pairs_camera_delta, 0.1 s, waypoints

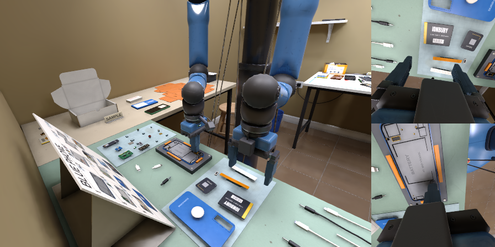R 37 95 706, 5 89 46, 70 -36 61, 0. L 176 128 498, 5 89 45, -71 -29 65, 94. Base. Camera 1252, -6 -89 -46

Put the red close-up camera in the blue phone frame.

R: position x=-65 y=-27 z=+40 rotation rx=-0.2 ry=+0.0 rz=+0.3 grip=+20 | L: position x=+0 y=-1 z=+1 rotation rx=-0.4 ry=-0.3 rz=+0.6 | base forward=+0 left=+0 turn_left=+0.0
